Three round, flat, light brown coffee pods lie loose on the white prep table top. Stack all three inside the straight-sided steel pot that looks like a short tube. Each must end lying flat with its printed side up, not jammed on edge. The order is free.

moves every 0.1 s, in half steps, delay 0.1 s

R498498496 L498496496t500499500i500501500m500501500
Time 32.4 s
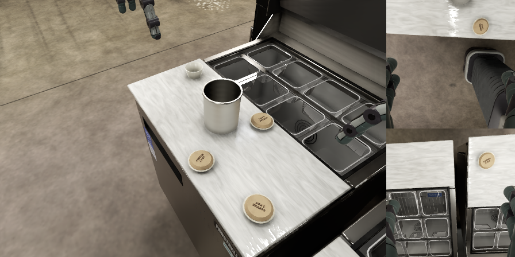C547 R551559287500600500450500586126t500425646i512574647m488574647e526517195 L467552378500600500550500414126t500575645i512426647m488426647e383513339

L493512490t500494500i500506500m500506500
L486538480t500488500i500512500m500512500
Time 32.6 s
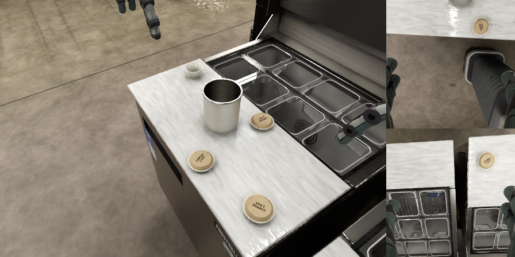C547 R551559287500600500450500586126t500425646i512574647m488574647e526517195 L467552378500600500550500414126t500574646i512427647m488427647e383513339

L476566469t500488500i500512500m500512500
L468584465t500490500i500511500m500511500
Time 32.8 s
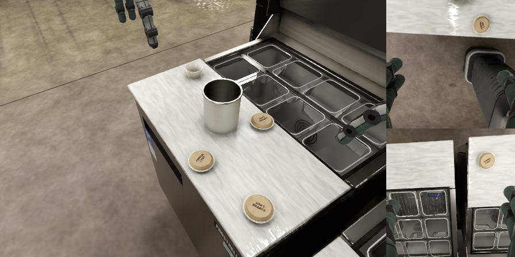C547 R551559287500600500450500586126t500425646i512574647m488574647e526517195 L465558375500600500550500414115t500567646i512435647m488435647e380515339

L463594460t500493500i500511500m500511500
L462596458t500495500i500511500m500511500
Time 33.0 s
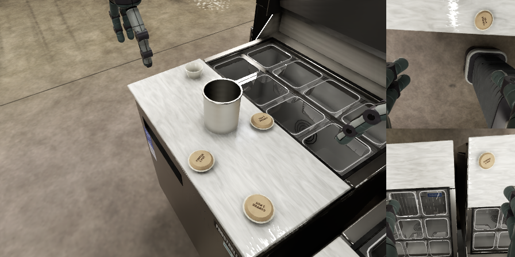C547 R551559287500600500450500586126t500425646i512574647m488574647e526517195 L462567372500600500550500414103t500561646i512441647m488441647e375519340

L460600457t500495500i500509500m500509500e449546509
L460598457501500502500t500494500i500504500m500504500
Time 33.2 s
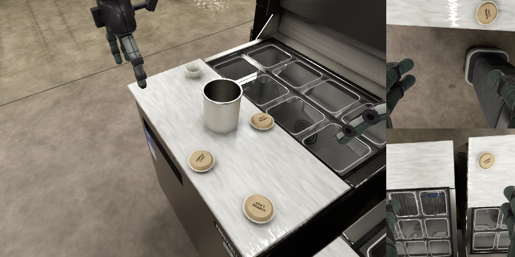C547 R551559287500600500450500586126t500425646i512574647m488574647e526517195 L458578368500600500550500414093t500558646i512448647m488448647e368524342

L460598457t500493500i500503500m500503500
L460598457t500499500i500503500m500503500
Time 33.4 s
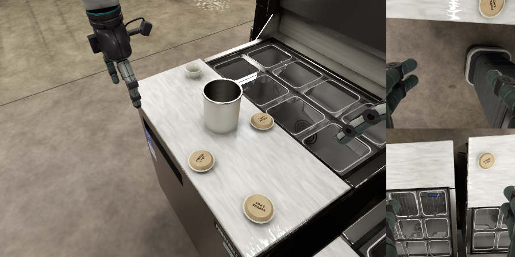C547 R551559287500600500450500587126t500425646i512574647m488574647e526517195 L454589364500600500550501414087t500554646i512450647m488450647e363528342

L460598459t500490500i500512499m500512499
L460598459t500498500i500501500m500501500e472514489
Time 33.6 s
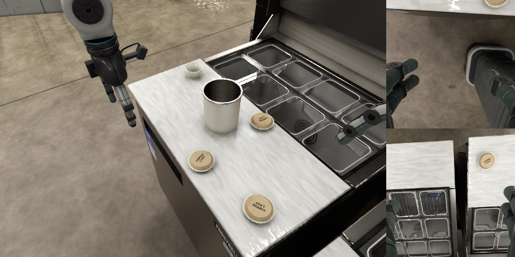C547 R551559287500600500450500587126t500425646i512574647m488574647e526517195 L450599360500600500550501414083t500552646i512452647m488452647e359533342

L464602457t500494500i500503500m500503500e481504487
L466598456t500501499i500495500m500495500
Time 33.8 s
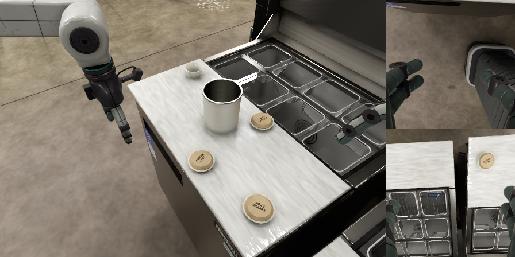C547 R551559287500600500450500586126t500425646i512574647m488574647e526517195 L446610356499600500550501414074t500548646i512456647m488456647e355535341

L480596454
L501592451
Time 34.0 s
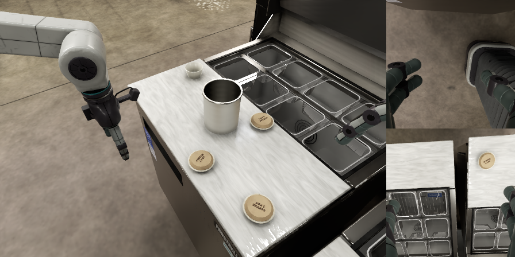C547 R551559287500600500450500587126t500425646i512574647m488574647e526517195 L443621352499600500550501414076t500548646i512455647m488455647e354535340

L530566461t500501500i500498500m500498500
L559528480502500499500
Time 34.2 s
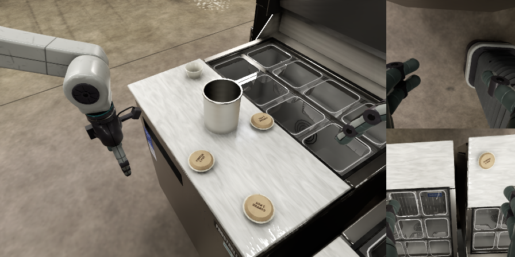C547 R551559287500600500450500586126t500425646i512574647m488574647e526517195 L444630347499600500550501414078t500548645i512453646m488453646e355537342

L577498494
L569490500
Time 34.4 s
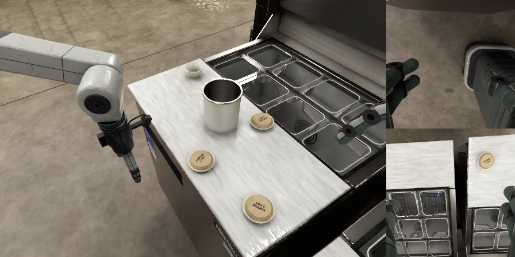C547 R551559287500600500450500586126t500425646i512574647m488574647e526517195 L451632346499600501550501414079t500549645i512452647m488452647e360543349

L548492504
L532492507
